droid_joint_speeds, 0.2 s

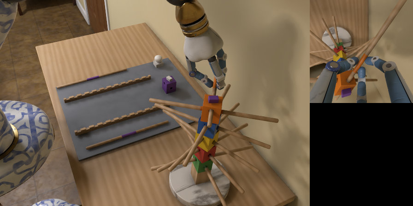R joints 7 29 -13 73 1 55 17, 646 -195 331, 35 -21 -91, 74 -53 40, 17, tips 0 -15 148, 14 9 148, -14 9 147. Torso joints 573. Base. Camera 284 -680 807, 28 67 -68, 92 -38 0

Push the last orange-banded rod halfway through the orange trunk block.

[-0.18, 0.14, -0.03, -0.22, -0.08, 0.12, 0.24, 0.85, 0.000, -0.009, 0.001, 0.009, 0.006, 0.000, -0.009, 0.006, 0.000, 0.000, 0.000, 0.000, 0.00]
